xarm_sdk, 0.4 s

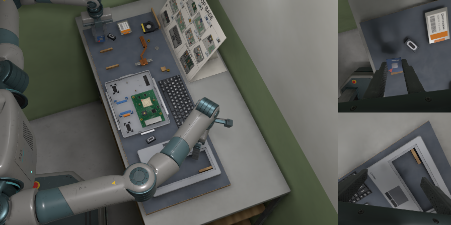R 745 51 971, 0 0 -100, -45 -89 0, 128. L 370 648 917, 0 0 -100, 99 13 0, 35. Base. Camera 525 -632 2510, 6 47 -88, 99 -11 1
right.set_servo_cartesian([745.4, 51.1, 970.9, -179.8, -0.1, -26.6])
right.set_gripper_position(850)
left.set_servo_cartesian([369.5, 648.1, 917.1, -179.9, 0.0, 97.7])
left.set_gripper_position(230)
base.move(0.0, 0.0, 0.0)

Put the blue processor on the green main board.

right.set_servo_cartesian([745.9, 51.2, 970.5, -179.8, 0.0, -26.6])
left.set_servo_cartesian([425.0, 545.0, 922.8, -179.9, 0.0, 72.7])
left.set_gripper_position(3)
base.move(0.0, 0.1, 0.0)
